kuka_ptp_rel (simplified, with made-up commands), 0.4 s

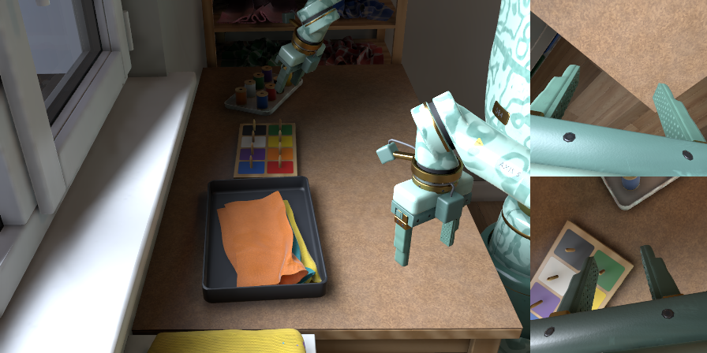R joints 99 53 -133 100 -144 69 -83, 486 -400 123, 28 -34 -90, -77 -63 -1, 46. L joints 29 46 -42 120 98 -129 31, 359 243 127, -1 0 -100, -92 -40 1, 80. Torso joints 394. Base. Camera 657 916 715, -7 -84 -54, -99 10 -3

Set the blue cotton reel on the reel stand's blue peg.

SET_base({forward -4.4, left -84.3, turn_left 3.24})
